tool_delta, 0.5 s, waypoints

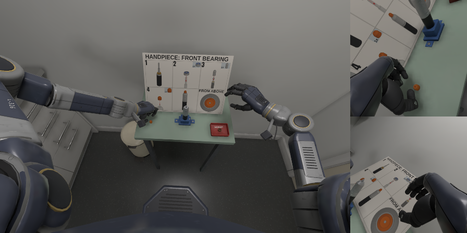R 233 491 384, -47 71 52, -47 -71 52, 40, tips 15 19 124, 21 74 126, 4 74 125, -13 75 122, -28 77 110. L -131 660 391, 0 100 0, -68 0 -73, 15, tips 18 -26 107, 17 -68 108, 6 -44 74, -10 -40 66, -21 -39 60. Base. Head 3 58. Camera 693, 0 85 52, 100 0 0

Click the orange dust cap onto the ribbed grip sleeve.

R500500500t500500500i500500500m500501501r500499500l500500500 L500500535t500501500i500500500m500500500r500500500l499500500 B500500500
